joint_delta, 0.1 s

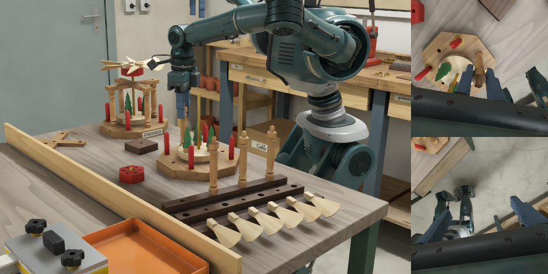R joints 160 66 -119 110 -52 115 -134, 304 -325 360, 0 0 -100, 0 -100 0, 110. L joints 116 32 -119 97 -69 75 21, 475 150 131, 0 0 -100, -57 -82 0, 24. Torso joints 364. Base. Camera 787 1428 500, -27 -91 -32, -96 28 1

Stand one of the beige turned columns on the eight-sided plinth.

L500500500501499499501510
